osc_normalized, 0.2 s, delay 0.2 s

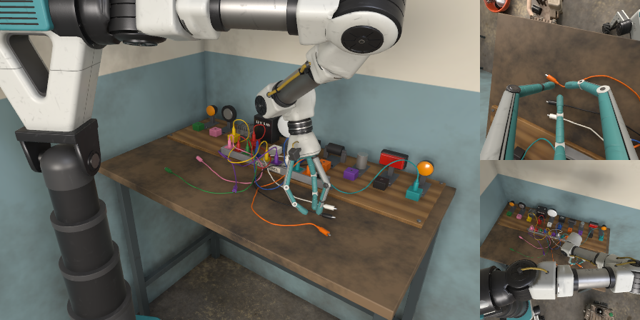R 159 -553 57, -20 -20 -96, 67 68 -29, 26, tips 0 -19 199, 16 10 199, -17 10 200. Base. Camera -655 -488 608, 88 13 -46, 14 -99 -1

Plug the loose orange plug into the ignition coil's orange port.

[-0.041, -0.050, -0.072, -0.014, 0.012, -0.011, 1.00, 0.000, 0.064, -0.023, -0.082, -0.049, -0.034, 0.085, -0.051, -0.033, 0.000, 0.000, 0.000]
